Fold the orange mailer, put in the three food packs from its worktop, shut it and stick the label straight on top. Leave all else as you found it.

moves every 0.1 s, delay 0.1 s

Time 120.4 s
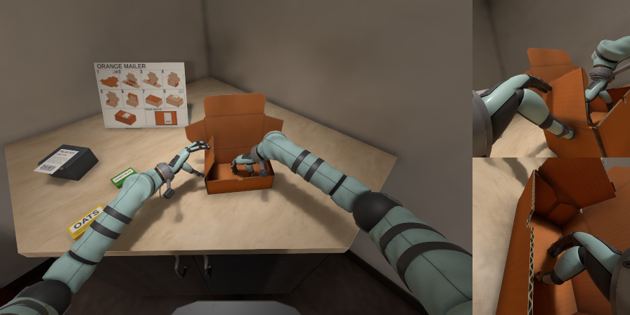C544 R504629364500600500412499547042t513513604i518567605m503567605e574587300 L471606359576553537482572433081t513511603i517417605m504410605e404611264 E500541

Rt500495500
Ri500501500 Li500503501
Rt500494500 Li500503501
Li500504501
Li500503500
Rt500493501i500502500
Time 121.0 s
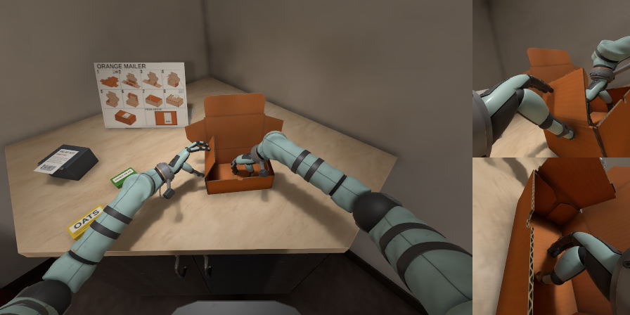C544 R504629364499600500412499547042t513512604i518567605m503567605e574587300 L471606359576553537482572433081t513511603i517423607m504410605e404611264 E500541

Li500501500
L503500501499502502500t500489501i500503500m500505500
L505502502497505506500i500501499
Rt500492500 L506503503496507508500t500491501i501500499m500505500
Rm500504501 L505502503497507509500t500492500i501501499m500505500
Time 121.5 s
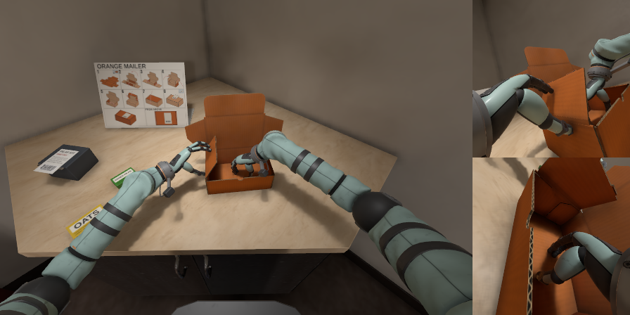C544 R504629364500600500412500547042t513513605i518567605m503567605e574587301 L472607359575557533477570432072t513503604i517424606m504414605e402609266 E500541

Rt501491500 L506501503497507510500t500492501i500504500m500505500
L506502503496507511500i500505500m500505500
L506503503496508512500t500493500i500506500m500505500
Ri500502501 L507503503496508514500t500494500m500505500
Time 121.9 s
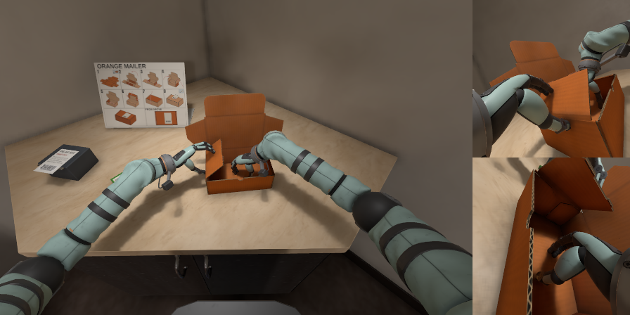C544 R504629364500600500412500547042t513512604i518567605m503567605e574587300 L474608360569569522460562432064t513498604i518424605m504420605e399602273 E500541

Rm500505502 L507503503496507515500t500499500i500506500m500505500
Rt501491500 L507504503497507516500t500501500i500505500m500505500
L506504503497507517500i500505500m500505500
Rt500497500i500501500m500502501 L505504503497507517500i500505500m500505500
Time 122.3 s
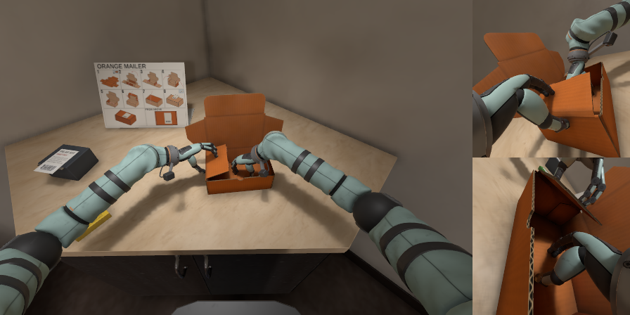C544 R504629364499600500412499547047t513508605i518567606m503568605e574587300 L475610361554583511440547435057t513497604i518432605m503423605e398593282 E500541

Rt500507500i500496500m500498500 L504504503497507517500i500505500m500505500
Rt500514499i500492499m500496499 L503504502497507518500i500505500m500505500
Rt500517499i500490499m500495499 L503503501498507518500i500505500m500505500
L503503501499508517500i500505500
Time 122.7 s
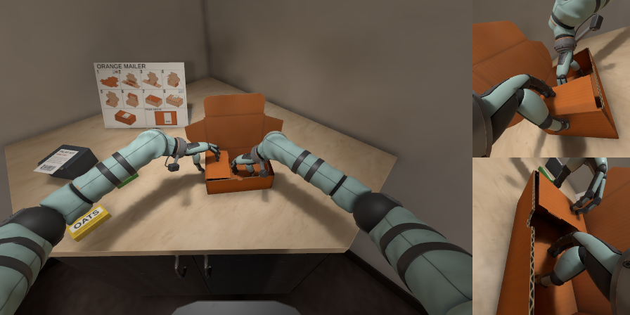C544 R504629364499600500412499547048t513507605i518567606m503567605e574587300 L476612362531595502424527441053t513497604i518437605m503427605e400584291 E500541

Ri500493499 L502503501500508517500i500505500m500505501
Rt500507499i500498499m500501500 L501503501500509517500i500505500m500504501
Rt500503500i500501500 L501504501500509517500i500505500m500505500
Rt499500500m500502500 L501504501500509516500i500505500m500505500
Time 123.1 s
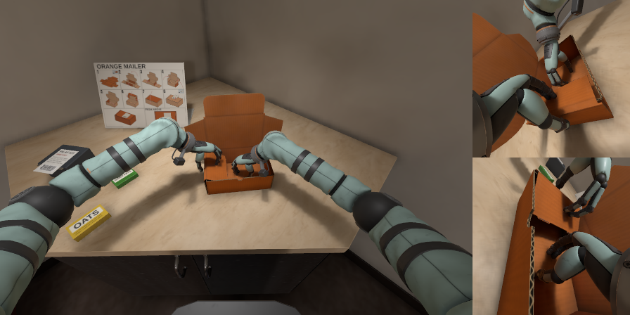C544 R504629364500600500412500547034t513516604i518562605m503563604e574587300 L475614362506600500413505451048t513497604i518441605m503432605e405576298 E500541

Rt500499501i500502501m500502501 L500504500501510516500i500506500m500505500
Rt500498501i500503501m500502501 L499504500502511516500i500502499m500505500
L499504500504511514500i500501499m500505500
Rt499497500i500504500m500502500 L499503499506512512500m500505500
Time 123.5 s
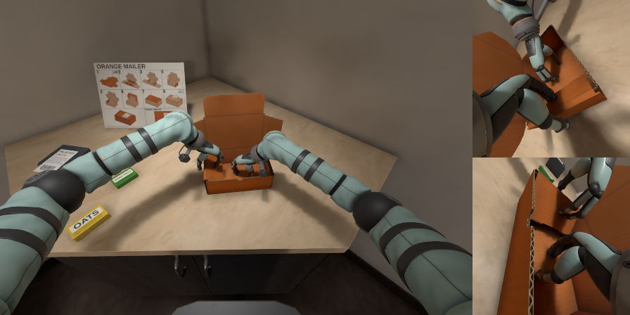C544 R504629364500600500412500547035t513516604i518562605m504565605e574587300 L474616363481598502408484464044t513497604i518443606m503438605e411571303 E500541

L497503499507513510500t500490500i500507498m500502499
L496503499508512506500i500507499
Rt499496501i500504501m500502501 L496503500509509501500i500507499
L495503500509506495500t500494500i500509499m500502500
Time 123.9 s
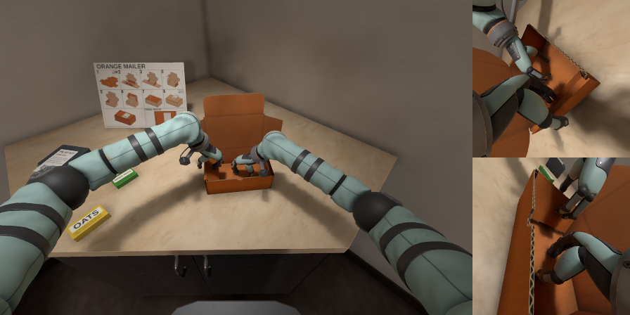C544 R504629363500600500412500547035t513516604i518563604m504565604e573587300 L473617363469594518406473480035t513490604i518444605m503442605e412571303 E500541

L494504501509504491500t500495500i500509499m500503500
L493505502509503490500
L494507503510502489500
L495509505510501489500t500495499i499508498m500504500
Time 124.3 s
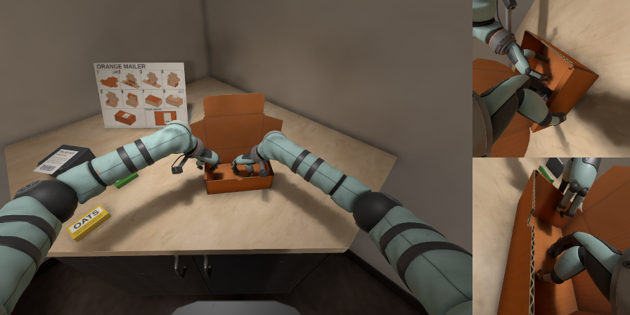C544 R504629364500600500412500547035t513516604i518563605m504565605e574587300 L472619363483592534402488484025t513484604i518450605m503444604e404578296 E500541

L495512505510501491500t500495499i499509498
L495516504510500496500t500495499i499510497
L495513503508499497500t500496500m500502500
L494507502504499495500t500496499i499512496m500502499
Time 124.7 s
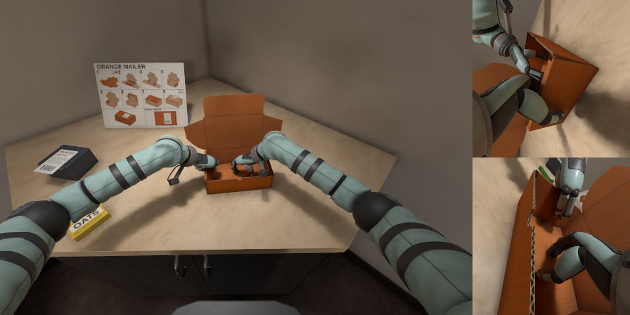C544 R504629364499600500412500547035t513517604i518563605m504566605e573587301 L472624365493587548401500484018t513479603i518449606m503448604e401585291 E500541

L493502502502500493500t500496499i499512496
L494500502501500492500t500496499i499513496m500502499
L494499502501499494500t500496499
Lt500495499i500514495m500503499
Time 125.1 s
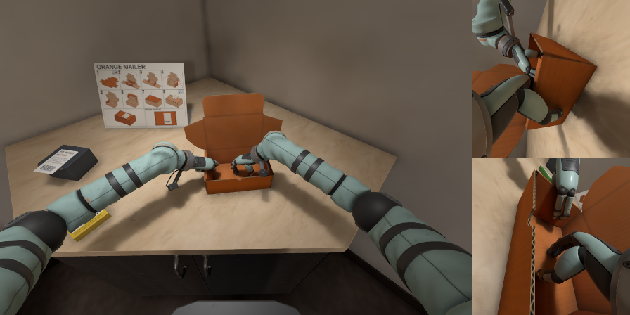C544 R504629364499600500412500547035t513517604i518563605m504566605e573587301 L472624365501586550402510485015t513476603i517450606m503448604e399587289 E500541

Lt501495499i500515494
Lt501494499
Lt501493498i498516494m500504499
Lt500492498
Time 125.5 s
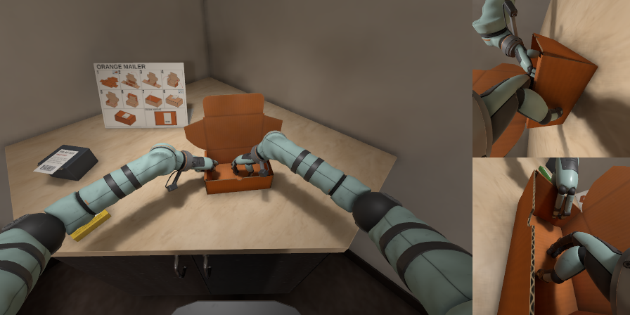C544 R504629364499600500412500547035t514517604i518563605m504566605e573587301 L472624365502586551402512485012t514475603i519451606m503449604e399588288 E500541

L497503502499500505500t500492497i498516493
L498505502498500511500t501488496i498517493m501505498
L497504502499499507500t501485495i498521492m501508498
L496502502500499498500t502484495i499522492
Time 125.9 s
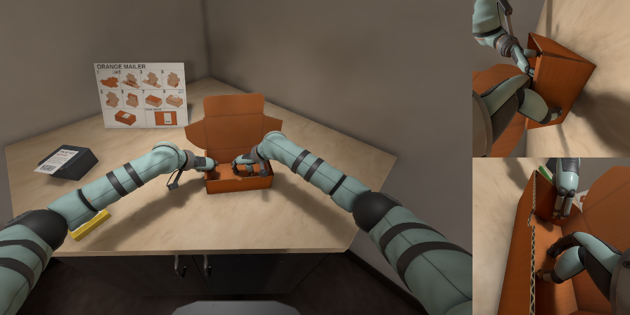C544 R504629364500600500412500547035t513517604i518563605m504565605e573587301 L472624366496586550401504485009t513474602i517453605m503451603e400586290 E500541

L496499502500499493500t502483494i501520492m500506498
L496498502501499492500i499520491m500506498
L496498502501500495500t502481493i498521490m500507497
Lt502480492
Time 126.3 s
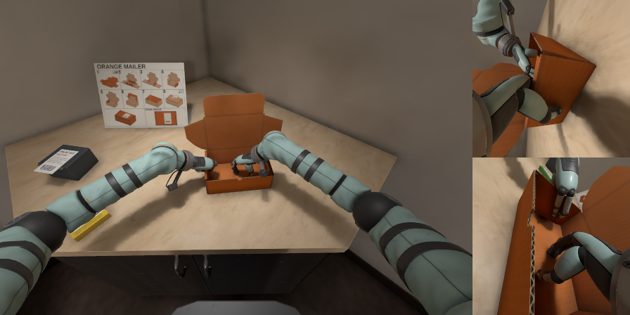C544 R504629364500600500412500547035t513517604i518563605m504565605e573587301 L472624366501586551402510484004t513472603i518456606m504454604e399587288 E500541

Lt502480491i497522489m500508496
Lt502479490i497522488
L497499501i497523488
L498503501499499505500t502478490m500509495
L499508502498499511500t502482493i497521490m500507496
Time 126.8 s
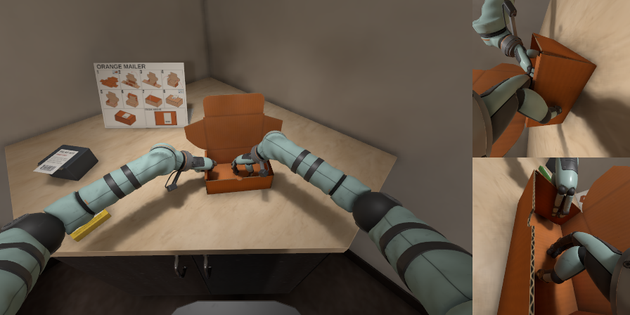C544 R504629364500600500412500547035t513516604i518563605m504565605e573587301 L471624365501586551402510485004t513472602i518456606m504454604e399587288 E500541

L498510502499500509500t502486495i498518491m501506497
L498512502499500504500t502489496i498516493m501504498
L497515502t502489496i498515493m500503499
L497516502t502490497i498514494m500502499
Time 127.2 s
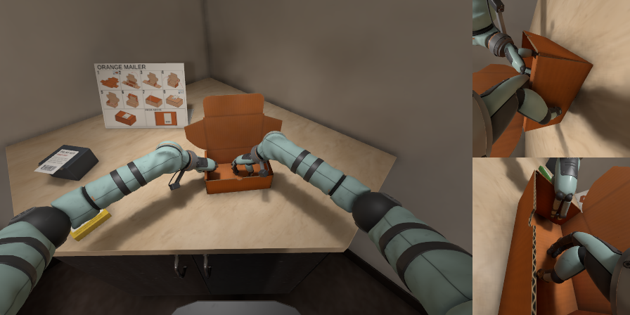C544 R504629364500600500412500547035t513517604i518564605m503566605e573587301 L472626366492586550401500485004t512473602i518457606m504456603e401586291 E500541

L497514502499499500500t503491498i498513495m500501500
L497515502t502491498i497512495
L496514501i496510495
Lt503490498i496509496
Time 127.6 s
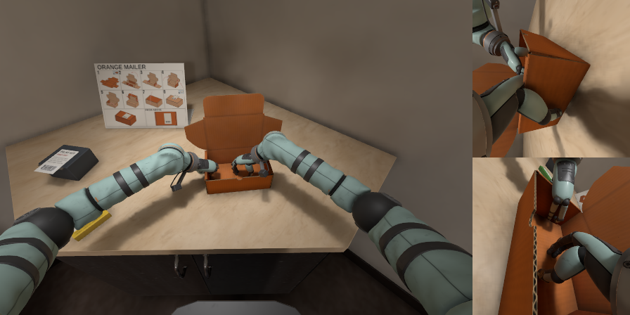C544 R504629364500600500412499548035t513517604i518564605m503566605e573587301 L472628366492587549401500484005t511476603i520460605m504456603e402587292 E500541

L495513502t503491498
hold
hold
Lt502494499i501508497
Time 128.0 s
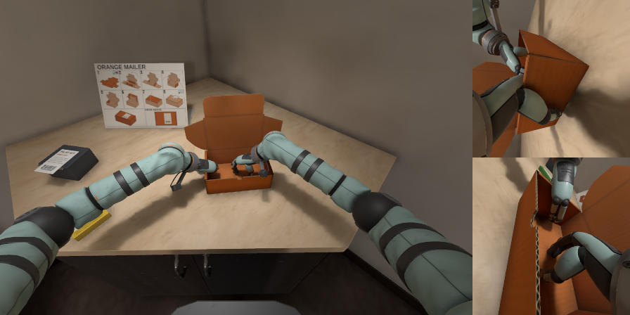C544 R504629364500600500412499548035t513518604i518564605m503566605e573587301 L472628366492588548401500484005t510475603i515458605m504456603e402587292 E500541

Lt501498500i501502499
Lt500501500i500499500m500499500
Lt500501500m500498500
Lt500502500i499498500m500497500
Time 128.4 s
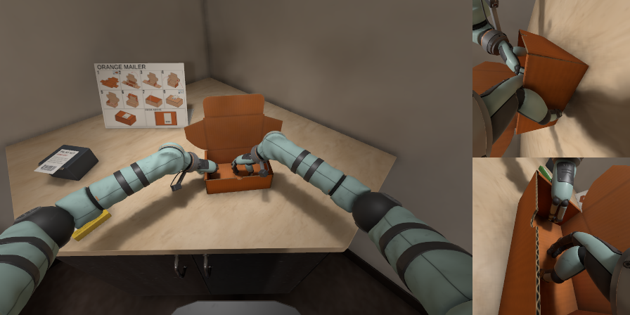C544 R504629364500600500412499548035t513518604i518564605m503566605e573587301 L472628366492588547401499484008t510476603i516457605m504455603e402587292 E500541

Lt500503500i499498500m500497500
Lt501507500i499491500m500491501
Lt502511500i500481499m500485501
Lt502514501i502479500m500482502
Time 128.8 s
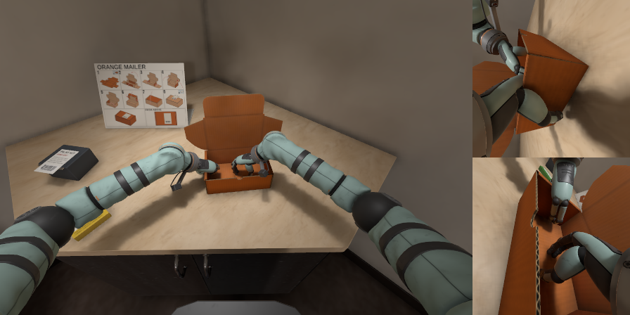C544 R504629364500600500412499548035t513518604i518564605m503566605e573587301 L472628366491588547401499484019t510481603i515451605m504449604e402587292 E500541

Lt502510501m500487501
Lt501504500i502493500
Lt501499500
Lt500497500i501499500m500499500
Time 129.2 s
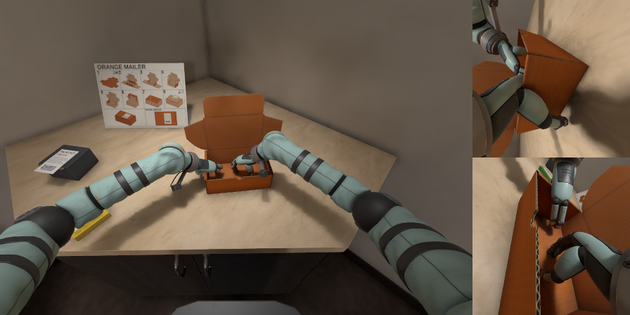C544 R504629364500600500412499548035t513518604i518564605m503566605e573587301 L472628366491588547401499484045t512491604i517433605m504433605e402587292 E500541

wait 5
Rm500501500 L496505503t500503500i500497500m500496500
Rt500492500i500506500m500503500 L495499502t500509500i500491500m500491500
Rt500488500i500510500m500507500 L496494502t500514500i500486500m500486500
Rt499486500i500512500m500509500 L496487502501500498500t500516500i500485500m500484500
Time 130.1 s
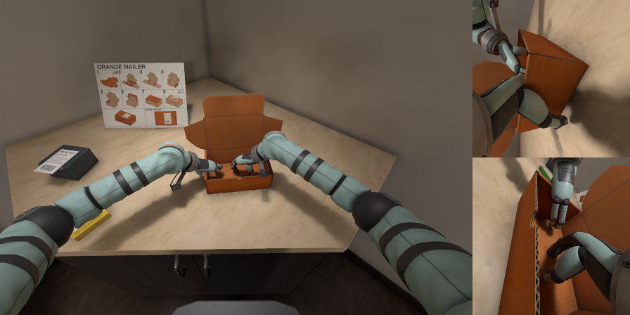C544 R504629364500600500412500547035t513517604i518563605m503566605e573587301 L472628365491588547401498484051t512492604i518429605m504429605e402586291 E500541

Rt499486501i500513501m500509501 L499477500496498498500i500489499
Rt499485501i500513501m500508501 L502470498492496497500
Rt499486500i500512500m500506501 L502471496490492497500
R502505499t499487499i500511499m500505500 L502474495489488496500
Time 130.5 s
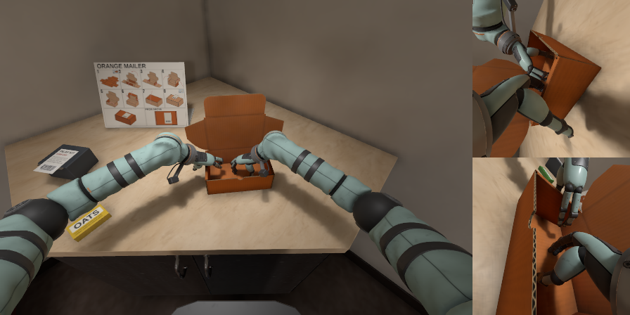C544 R504629364499600500412499547051t513508605i517570606m503574605e574587300 L472619365492590542402500481081t512507604i518414605m503413605e401581293 E500541

R502489500t499489499i500509499 L502477495489486496500
R503469501i500499500 L500478495490485497500
R502455501t500505501i500496501m500497501 L495479492492485497500
R502453499t501514501i500491501m500494500 L489481488494484498500
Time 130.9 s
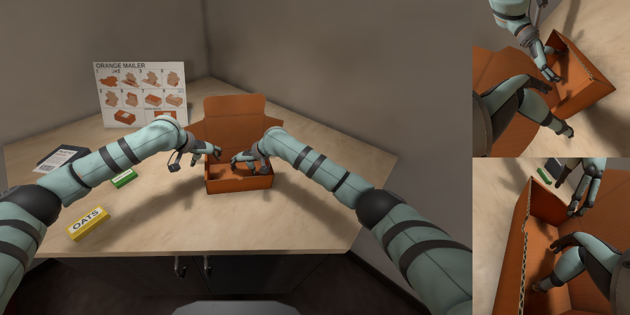C544 R505623363500600500412500547072t512496604i518581605m503579605e576584300 L472609361490596525408500461081t512508604i518416606m503413605e400574295 E500541

R507455497t501506500i500497500m500497500 L482483486497483500500
R514460495501503501500t500503500i500498500 L476486485499482501500
R528473492502508502500t500498500i500501500 L474488485499482501500
R541486488503512503500i500501500m500501500 L474488486499482501500
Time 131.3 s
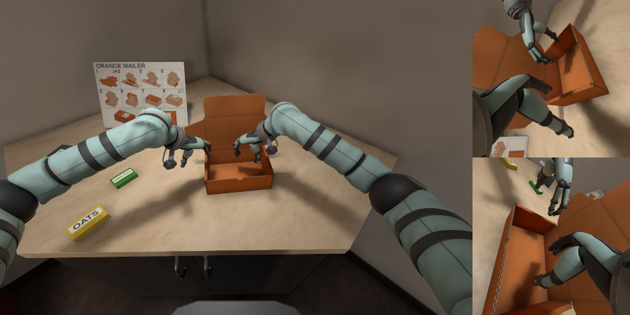C544 R508604363500600501413499549058t513504605i518575606m503575605e581575303 L464602356486597517421499438081t512508604i518416606m503413605e393568292 E500541

R548492486503513504500 L475488486500482502500
R549492485503513504500 L475488485500482502500
R549493485503514504500 L474488485500482502500
R548493485503514504500 L472488486500482502500
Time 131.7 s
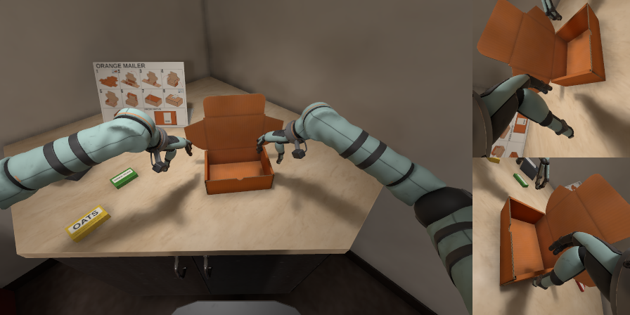C544 R527599358495600507424492565060t513503605i518576606m503576605e600575293 L452597350480597512441498419081t512508604i518416606m503413605e385562286 E500541

R547493485503514503500 L472490486500482502500
R547493485503513503500e531497464 L473492485499482502500
R548493485503513504500 L474494486499482501500
R544494486503513503500 L474496486500482501500
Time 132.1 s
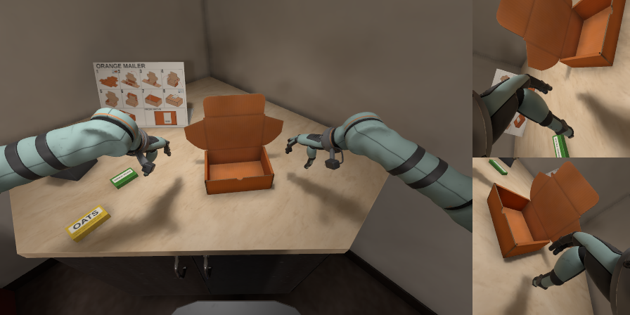C544 R548596352491599514440484579060t513503605i518576606m503576605e617573277 L439593343475597506466497406081t512508604i518416606m503413605e379555281 E500541

R527496491502508501500 L474498486500481502500
L473501486500481502500
L473505487499482502500
L473507487499482502500
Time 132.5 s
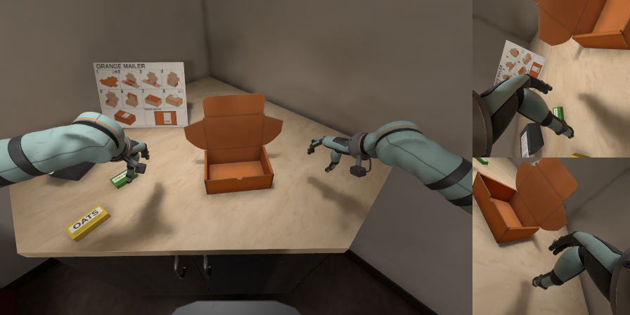C544 R560595349490598518451479585060t513503605i518576606m503576605e623571267 L427592338473596499494497400081t512508604i518416606m503413605e374550275 E500541

L474509487500482502500
L474510486500482502500
L474512486500482502500
L475514486500482502500
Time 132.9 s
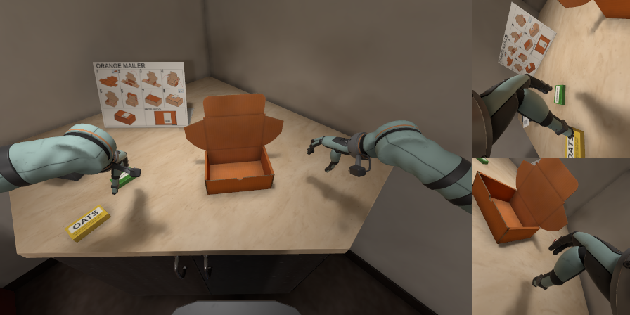C544 R560595349490598518451480585060t513503605i518576606m503576605e624571267 L416596331472595490522496402081t512508604i518416606m503413605e372547270 E500541

L475515486500482502500
L475515487500482502500
L474515487500482502500
L474515487500482501500
